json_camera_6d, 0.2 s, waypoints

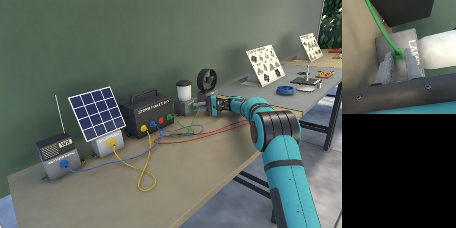R 143 -40 1207, -97 7 23, -15 -93 -35, 22. Camera 500, -9 -92 -39
{"arm": {"position": [0.143, -0.040, 1.207], "rotation": [-0.190, 0.370, -0.909, -0.150, -0.926, -0.346], "gripper": 0.022}}

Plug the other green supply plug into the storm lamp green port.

{"arm": {"position": [0.162, -0.048, 1.209], "rotation": [-0.185, 0.369, -0.911, -0.145, -0.927, -0.346], "gripper": 0.030}}
